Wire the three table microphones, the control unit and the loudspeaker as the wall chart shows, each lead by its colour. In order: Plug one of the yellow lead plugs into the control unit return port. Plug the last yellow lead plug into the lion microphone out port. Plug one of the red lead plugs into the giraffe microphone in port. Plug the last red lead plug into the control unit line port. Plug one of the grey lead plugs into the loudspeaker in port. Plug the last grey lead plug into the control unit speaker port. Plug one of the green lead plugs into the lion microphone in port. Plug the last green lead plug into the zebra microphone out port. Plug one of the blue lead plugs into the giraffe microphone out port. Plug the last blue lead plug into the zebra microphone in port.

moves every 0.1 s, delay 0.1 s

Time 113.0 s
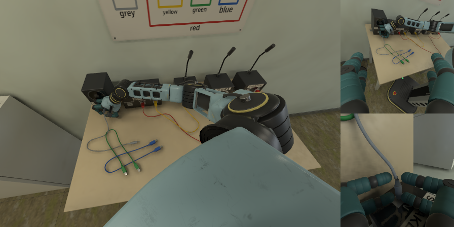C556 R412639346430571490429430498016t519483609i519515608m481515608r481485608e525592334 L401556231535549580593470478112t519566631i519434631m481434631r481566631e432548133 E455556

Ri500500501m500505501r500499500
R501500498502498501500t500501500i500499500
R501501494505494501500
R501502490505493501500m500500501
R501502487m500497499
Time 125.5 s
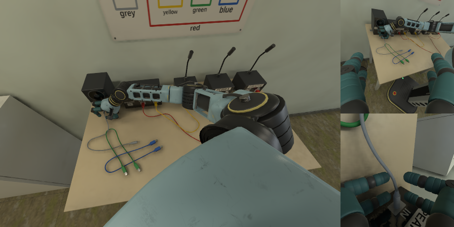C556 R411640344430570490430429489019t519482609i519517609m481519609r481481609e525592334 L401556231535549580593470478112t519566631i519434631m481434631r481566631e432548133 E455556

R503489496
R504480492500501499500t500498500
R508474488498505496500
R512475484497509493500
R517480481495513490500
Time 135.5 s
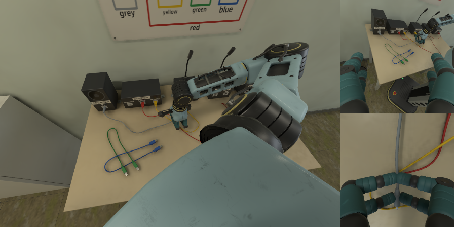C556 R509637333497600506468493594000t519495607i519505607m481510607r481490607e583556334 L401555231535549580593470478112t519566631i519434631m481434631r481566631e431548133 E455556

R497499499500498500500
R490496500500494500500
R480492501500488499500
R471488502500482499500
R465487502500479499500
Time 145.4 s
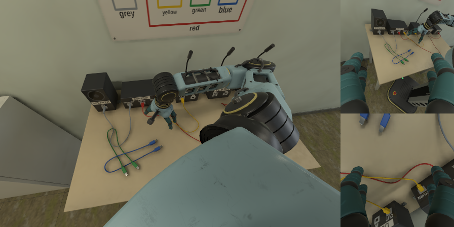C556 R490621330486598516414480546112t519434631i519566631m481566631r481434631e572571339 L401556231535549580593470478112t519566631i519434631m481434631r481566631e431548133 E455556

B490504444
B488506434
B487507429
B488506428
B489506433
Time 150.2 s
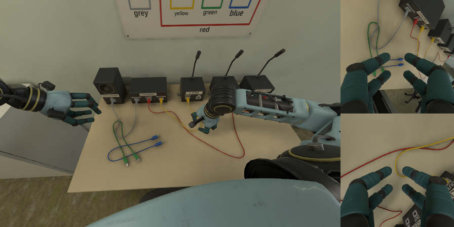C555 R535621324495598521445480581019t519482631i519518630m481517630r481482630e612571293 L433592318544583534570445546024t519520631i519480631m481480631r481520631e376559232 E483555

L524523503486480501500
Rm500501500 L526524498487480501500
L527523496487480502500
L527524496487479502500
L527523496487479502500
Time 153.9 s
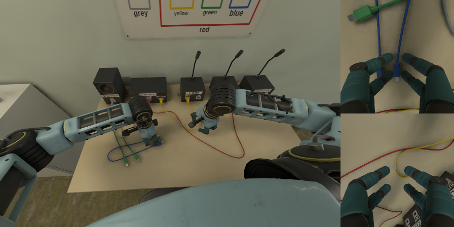C555 R535622323495598520445480581024t519480631i519520631m481520631r481480631e611571293 L476638314499600500458500591011t519515630i519487629m481487629r481513629e411578276 E483555

L499510498
L499507499
hold
hold
hold
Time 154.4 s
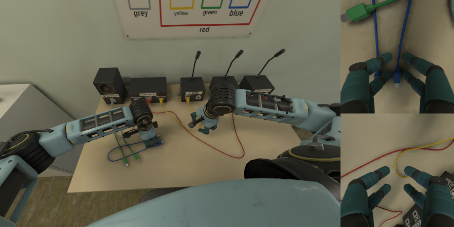C555 R535622323495598520445480581024t519480631i519520631m481520631r481480631e611571293 L476642314499600500458500591017t519517631i519484631m481484631r481516631e411580275 E483555

L500500499t500495500i500505500m500505500r500495500
hold
Lt500495500
Lt500495500i500505500m500500501r500499500
Lt500495500i500505500m500499500r500501500
Lt500494500
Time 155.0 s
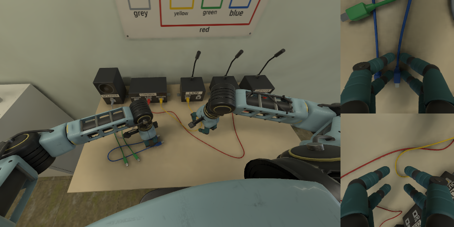C555 R535622323495598521445480581024t519480631i519520631m481520631r481480631e611571293 L476642314499600500458500591005t519510631i519489631m481486632r481514631e411580275 E483555

L499500499t500494500i500505500m500500499
Lt500494500i500505500
Lt500493499i500506500r500499500
Lt500496498i500504498m500502499r500497499
Lt500484492i500522489m500519492r500480492
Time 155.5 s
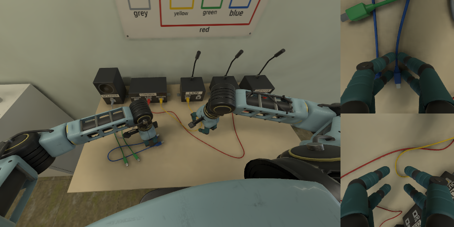C555 R535622323495598521445480581024t519480631i519520631m481520631r481480631e611571293 L476642314499600500458500591000t519507633i519490633m481486631r481514631e411580275 E483555

Lt500473483i500536475m500534480r500465479
Lt500467476i500544463m500542469r500458468
hold
hold
Lt500471479
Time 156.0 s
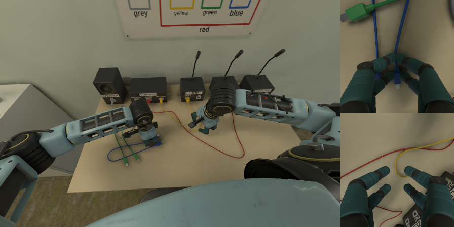C555 R535622323495598520445480581024t519480631i519520631m481520631r481480631e611571293 L476642314499600500458500591000t518503631i519493631m481489630r481511631e411580275 E483555

L500498499
L500496499
L500492499
L499487499
L499481499
L499475499
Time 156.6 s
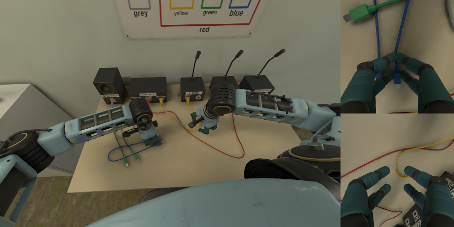C555 R535622323495598520445480581024t519480631i519520631m481520631r481480631e611571293 L476639314499600500458500591000t518503631i519493631m481489630r481511631e410579276 E483555

L499477499
L499485499
hold
hold
hold
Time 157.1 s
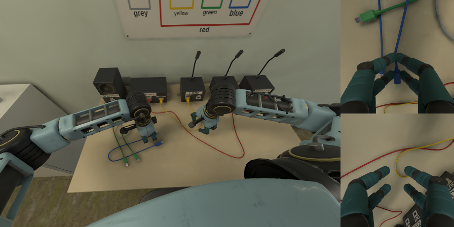C555 R535622323495598520445480581024t519480631i519520631m481520631r481480631e611571293 L476633314499600500458500591000t518503631i519493631m481489630r481511631e410576276 E483555

L495497503502496499500
L489495508504492499500
L482493515507486498500
L477492519509482497500
L474491522510479497500
L473490523510479496500
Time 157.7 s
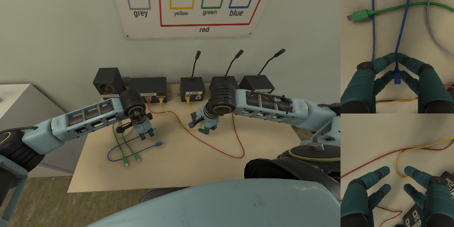C555 R535622323495598520445480581024t519480631i519520631m481520631r481480631e611571293 L471631319501600507446495584000t518503631i519493631m481489630r481511631e406575274 E483555

L473490523510479496500
L472491522509478495500
L469493519508478496500
L466495515507477496500
L463496512506477497500
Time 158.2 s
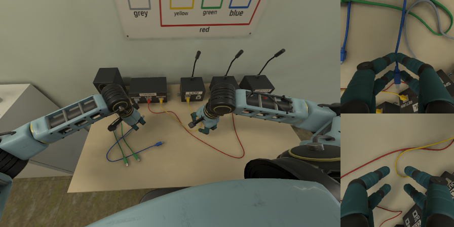C555 R535622323495598520445480581024t519480631i519520631m481520631r481480631e611571293 L459627329503598520422489562000t518503631i519493631m481489630r481511631e399575269 E483555

L462497510505476497500
L461497509504476496500e485496485
L461498509504477496500
L461498508503477496500
L462499507503477496500
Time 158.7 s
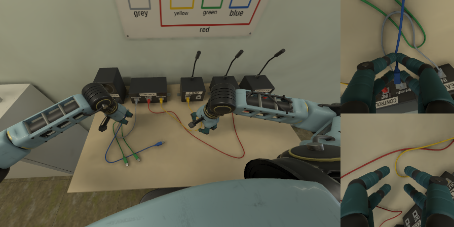C555 R535621323495598520445480581024t519480631i519520631m481520631r481480631e611571293 L443626334500596528405491531000t518503631i519493631m481489630r481511631e392574262 E483555

L463499504503476496500
L465501501502476496500
L465501499502476496500
L466501499501477496500
L465501498501477496500
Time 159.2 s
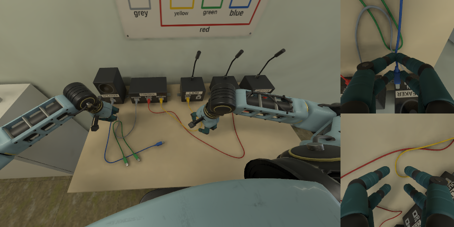C555 R535621323495598521445480581024t519480631i519520631m481520631r481480631e612571293 L428626336496595530400497497000t518503631i519493631m481489630r481511631e388573256 E483555

L464501497501477496500
L463502494501476496500
L461502491501476496500
L461503489501476496500
L461502488502477497500
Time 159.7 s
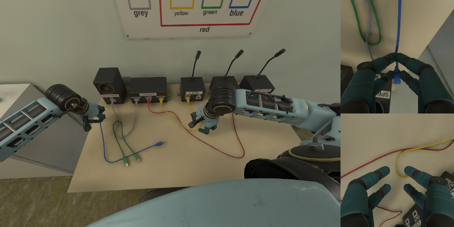C555 R535621323495598520445480581024t519480631i519520631m481520631r481480631e612571293 L412627335492595530407503463000t518503631i519493631m481489630r481511631e384573249 E483555

L465502489502480497500
L472502490501484498500
L482501494501490499500
L492501496500495500500
Li500541465
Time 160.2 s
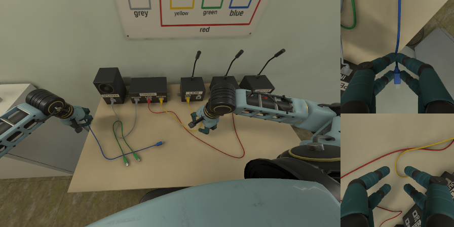C555 R535621323495598521445480581024t519480631i519520631m481520631r481480631e612571293 L398628331488595529421508439000t518503631i519493631m481489630r481511631e381572242 E483555

L500499499
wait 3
L501499500
hold
hold
L501500499
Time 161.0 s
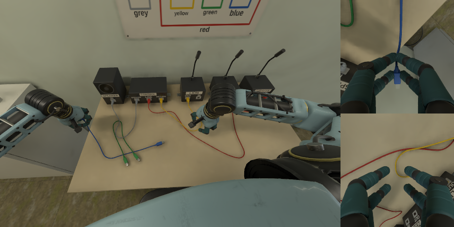C555 R535621323495598521445480581024t519480631i519520631m481520631r481480631e612571293 L398628331487595528422508438000t518503631i519493631m481489630r481511631e381572242 E483555

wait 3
R488501500500504502500
R474503500500508505500
R456506500500514508500
R444508500500517510500
R437509499500520511500
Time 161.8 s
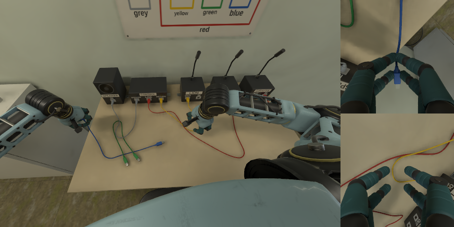C555 R528622324493598521453478585024t519480631i519520631m481520631r481480631e606578296 L398628331487595528422508438000t518503631i519493631m481489630r481511631e381572242 E483555

R434509499499521512500
R434508499499521513500
R434508500498521513500
R435508499498521513500
R437508498498521513500 L501499499500500499500
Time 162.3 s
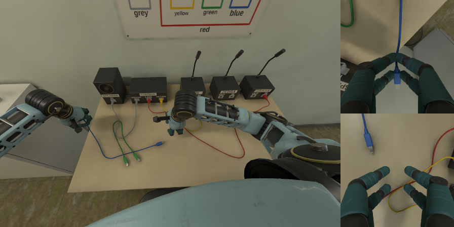C555 R501626324483596522484475596024t519480631i519520631m481520631r481480631e583596303 L398628330487595528422508438000t518503631i519493631m481489630r481511631e381572242 E483555

R445506491497521511500e452517498 Le499496501
R453504483496521509500
R462502475494522506500
R469501470493523504500
R473500467493523503500
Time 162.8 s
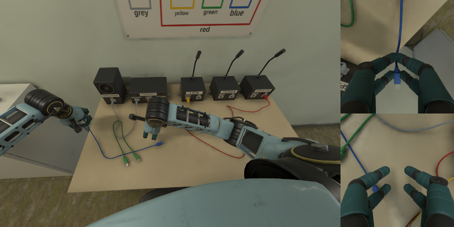C555 R478629319477595523518481597024t519480631i519520631m481520631r481480631e562603302 L398628330488595528422508438000t518503631i519493631m481489630r481511631e381571242 E483555

R475500465493523503500
R475500465493523502500
R476500465493523502500
R478501468494523502500
R481504472494522502500
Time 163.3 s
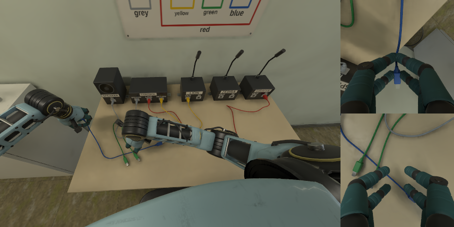C555 R466629305482596519550492586024t519480631i519520631m481520631r481480631e546609294 L398628330488595528422509438000t518503631i519493631m481489630r481511631e381571242 E483555

R488507482495519503500
R495508490496515503500e495504489
R499506497498509502500
hold
R501501499
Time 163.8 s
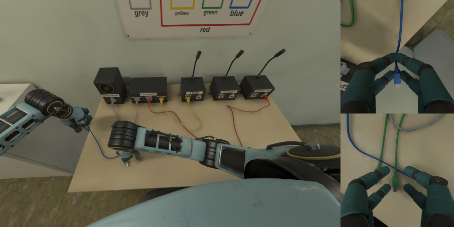C555 R461632298484597517571500570024t519480631i519520631m481520631r481480631e539611287 L398628331488595528422509438000t518503630i519493631m481489630r481511631e381571242 E483555

R501500499
hold
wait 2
R502499500
R503500500
hold
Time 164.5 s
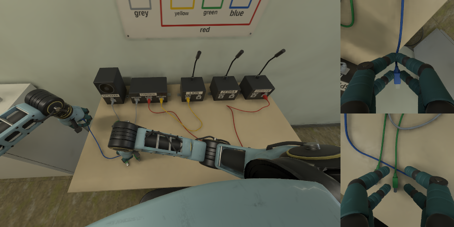C555 R461633298484597517571500570024t519480631i519520631m481520631r481480631e540611287 L398628330488595528422509438000t518503630i519493631m481489630r481511631e381571242 E483555

R502500500
hold
hold
R500504499t500503499i500496499m500496499r500504499
R499510498t500509497i500486495m500486495r500514495
R499514498t500504498i500494498m500494498r500506498
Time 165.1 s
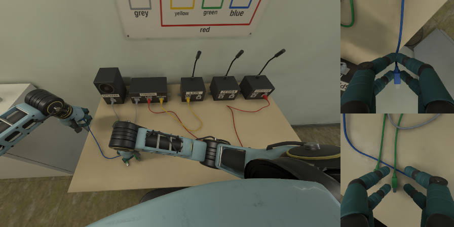C555 R461633298484597517571500570021t519481631i519519631m481519631r481481631e540611287 L398628330488595528422509438000t518503630i519493631m481489630r481511631e381571242 E483555

R499515497t500510497i500485495m500485495r500514495
R499514498501501501500t500500501i500500501m500500501r500500501
R500513498t500505499i500492498m500492498r500508498
R501510499t500494503i500509504m500509504r500491504
R502508500500500500500t500497502i500506503m500506503r500493504
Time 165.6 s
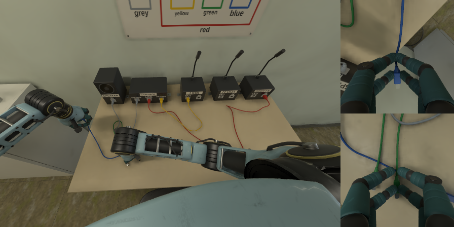C555 R460639297483597518572500569002t519489629i519507628m481507628r481493627e541612286 L398628331488595528422509438000t518503630i519493631m481489630r481511631e381571243 E483555

R502508501t500501500i500499500m500499500r500498502
Rt500510496i500486494m500486494r500507499
Rt500516493i500476488m500476488r500515494
R503507501t500511495i500483492m500481491r500512496
Rt500506497i500490495m500486494r500508498
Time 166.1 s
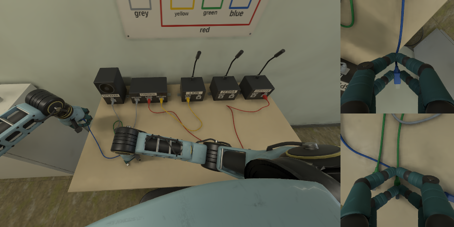C555 R460639298483597517572500569000t519492628i519503627m481507628r481497625e541612286 L398628331488595528422509438000t518503630i519493631m481489630r481511631e381571243 E483555

R503506500501499500500t500499500i500501500m500497499r500498502
R507506498501496500500t500496502i500505502m500502501r500493504
R512505495500492500500t500496502i500505502
R518504491500488500500r500493504
R522503489500485500500t500502499i500498499m500496498r500497503
R523504488501484500500i500496499m500494498r500499503
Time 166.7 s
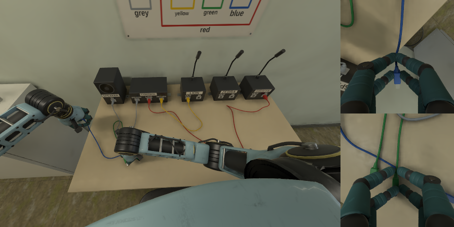C555 R463639296482597516567500574003t519488630i519508629m481509629r481496625e544613286 L398628331488595528422509438000t518503630i519493631m481489630r481511631e382571243 E483555

R522504488501483500500t500504498i500494497m500493497r500501501e526500506
R520503488500485500500t500504499i500494498m500493498r500504500
R517501490500487500500t500501500i500498500m500497499r500502500
R512501493500492500500t500498501i500502501m500501500r500499501
Rt500493502i500509502m500508502r500492502
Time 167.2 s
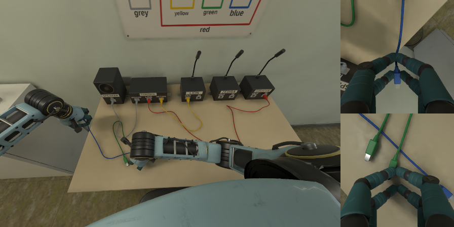C555 R471640291479597512549500587000t519492629i519505628m481506629r481493628e555613287 L398628330488595528422509438000t518503630i519493631m481489630r481511631e381571242 E483555

Rt500490502i500513502m500512502r500489502
Rt500490502i500512502m500511502r500489502
Rt500491501
Rt500493502i500504501
hold
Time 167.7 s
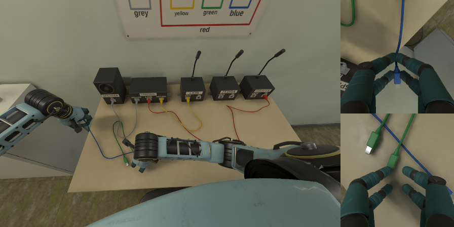C555 R472641291478597511545500589019t519482630i519517631m481517631r481482631e556613288 L398628331488595528422509438000t518503630i519493631m481489630r481511631e381571242 E483555

R501499500t500496501i500502500m500502500r500498500
R501495500t500498500
R501489500499500500500t500501499
R501487502495499499500t500503499
R501488504491499498500
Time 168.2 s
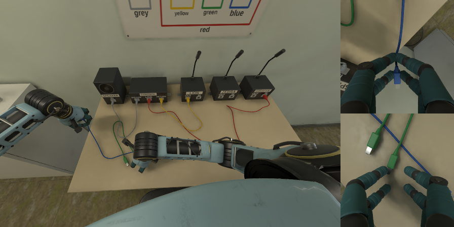C555 R472639291479597511545500589026t519477631i519520631m481520631r481480631e555613288 L398628330488595528422509438000t518503630i519493631m481489630r481511631e381571242 E483555

R501491506486498497500t500502500
R501494508483498497500e492494511
R501495508481498497500e494490517
R501495509481498497500e496487522
R501495507482499497500e497486521
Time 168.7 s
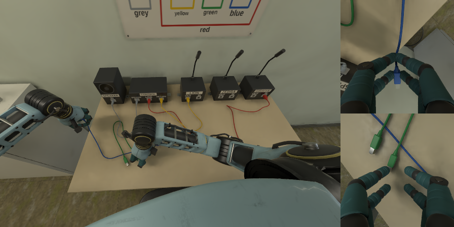C555 R473636293482598492544516589024t519480631i519520631m481520631r481480631e553611291 L398628331488595528422509438000t518503630i519493631m481489630r481511631e381571242 E483555

R501496506485499498500e498487519
R501497504490499499500e499491513
hold
hold
hold
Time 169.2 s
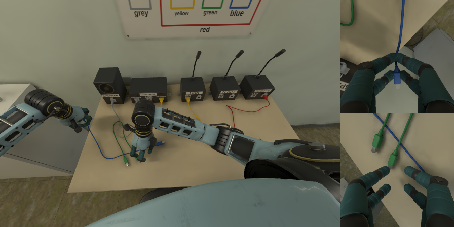C555 R473634295486595472543531585024t519480631i519520631m481520631r481480631e552607298 L398628330488595528422509438000t518503630i519493631m481489630r481511631e381571242 E483555

hold
hold
hold
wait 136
R496500500504505498500t500503500i500498500m500497500r500503500e497495506
R491500501508509497500t500505498i500493498m500492498r500507498e493491511
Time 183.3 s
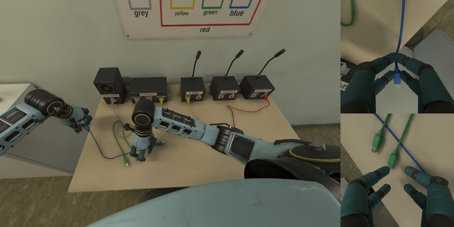C555 R473634295486595472543531585024t519480631i519520631m481520631r481480631e552607298 L398628330488595528422509438000t518503630i519493631m481489630r481511631e381571242 E483555

R487500501512514495500t500502500i500498500m500498500r500503500e489487515
R485500502513516495500t500506498i500490497m500490497r500509497e485486514
R484500502514517496500t500498501i500502501m500501501r500498501e482489509
R483501502514517497500t500499501i500502501m500502501r500498501
R483500501515517498500
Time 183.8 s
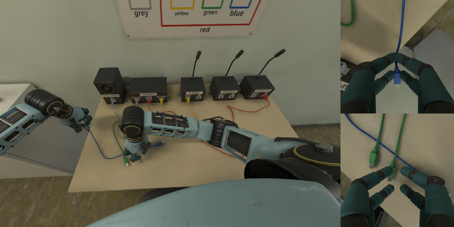C555 R466635296489599492561514578014t519484630i519514630m481513630r481486630e547602302 L398628330488595528422509438000t518502630i519493631m481489630r481511631e381571242 E483555

R485502501514516498500
R489507501511512499500
R493512500507508500500
R497514500
R500513499
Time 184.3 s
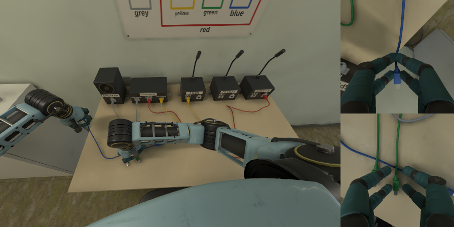C555 R461638297491599509575500566019t519483631i519517631m481517631r481483631e540602301 L398628330488595528422509438000t518502630i519493631m481489630r481511631e381571242 E483555

R501510500
R502508499
hold
hold
hold
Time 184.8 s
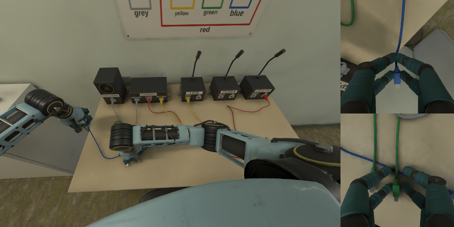C555 R461642297491599510576500566019t519483631i519517631m481517631r481483631e540603300 L398628330488595528422509438000t518502630i519493631m481489630r481511631e381571242 E483555

Rt500506500i500496500m500495500r500504500
hold
Rt500506500i500496500r500504500
Rt500506500i500496500m500495500r500504500
Rt500506500i500496500m500499500r500499500
Rt500506500i500496500m500500499r500499500
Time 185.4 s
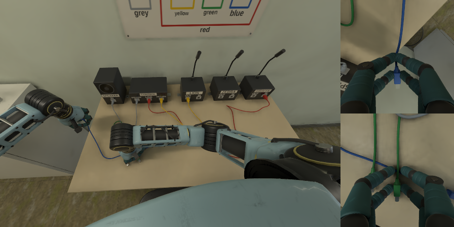C555 R461642297491599510576500566006t519490631i519513631m481513631r481486631e540603300 L398628330488595528422509438000t518502630i519493631m481489630r481511631e381571242 E483555

Ri500496501m500500499
Ri500496500
Rt500505500i500495500
Ri500494500m500500501
Ri500494499
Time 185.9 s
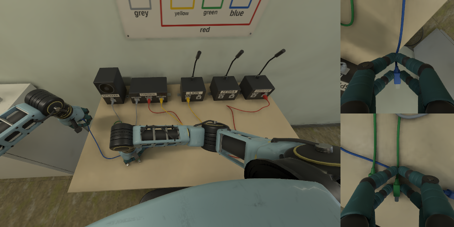C555 R461642297491599510575500566000t519495632i519509632m481513631r481485631e540603300 L398628330488595528422509438000t518502630i519493631m481489630r481511631e381571242 E483555

Ri500492499
Rt500509496i500489495m500492497r500508497
Rt500520488i500472483m500475486r500525487
Rt500529479i500459467m500462473r500538474
Rt500532476i500456462m500459469r500541470
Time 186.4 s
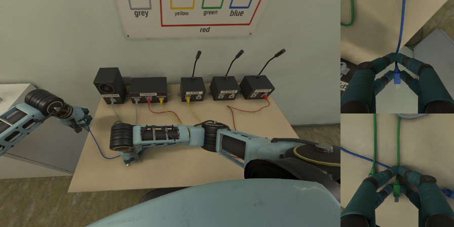C555 R461642297491599510575500566000t519497632i519508633m481511631r481487630e540603300 L398628330488595528422509438000t518502630i519493631m481489630r481511631e381571242 E483555

Rm500460469
Rt500530478
hold
Rr500539471
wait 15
R505498497501496500500
R510497495501491500500
R515496492500486500500
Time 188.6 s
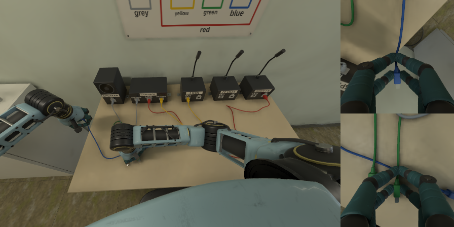C555 R462641296491599510573500568000t519498631i519507632m481510630r481488630e542603300 L398628330488595528422509438000t518502630i519493631m481489630r481511631e381571242 E483555

R518496490500483500500
R520498489499481500500e519497508
R521501489500481500500e520497508
R519503489500482500500
R516503490500485500500t500529478i500457463m500461470
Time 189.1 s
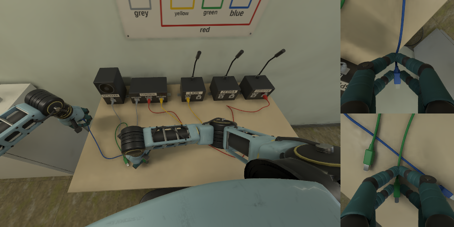C555 R469641293488599508555500584000t519498631i519507632m481510630r481488630e548603302 L398628330488595528422509438000t518502630i519493631m481489630r481511631e381571242 E483555

R511502493t500520486i500467475m500470480r500531481
Rt500499496i500490492m500490495r500511495
R502500499500499499500t500484500i500509498m500507500r500495501
Rt500484500i500512499m500509500r500492501
Rm500509501r500492501
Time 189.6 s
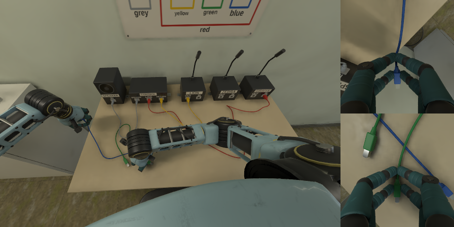C555 R472642291488599507545500589002t519490630i519508630m481514630r481486630e552602303 L398628330488595528422509438000t518502630i519493631m481489630r481511631e381571242 E483555

R501500500i500508501m500506501
Rm500502501r500498501
R501499500t500498500i500502500r500499500
R501493500
R501487500498500501500i500501500
R502485503493499501500
